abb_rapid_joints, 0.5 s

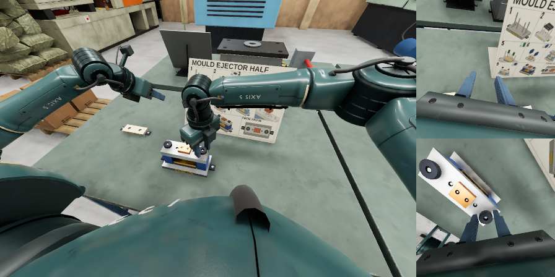R joints 97 -2 -99 90 -83 82 34, 373 97 966, 0 -1 -100, 84 -55 1, 34. L joints 45 70 -33 120 -115 68 27, 511 304 1058, 68 -19 -71, -27 -96 0, 42. Torso joints 410. Base. Head 13 48. Camera 106 17 1336, 65 15 -75, 22 -98 0
T_ROB_R: MoveAbsJ [96.8,-2.2,-98.9,89.7,-83.0,81.7,33.9], vmax, fine, tool0;
T_ROB_R: g_MoveTo 34.0;
T_ROB_L: MoveAbsJ [44.8,70.4,-33.4,119.6,-115.1,67.6,26.5], vmax, fine, tool0;
T_ROB_L: g_MoveTo 42.4;
Set_torso [410.4];
Set_base [0.0,0.0,0.0];
Set_head [12.7,48.5];

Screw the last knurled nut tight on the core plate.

T_ROB_R: MoveAbsJ [94.7,-1.8,-96.9,89.7,-85.0,83.6,-29.1], vmax, fine, tool0;
Set_base [0.0,0.1,0.0];
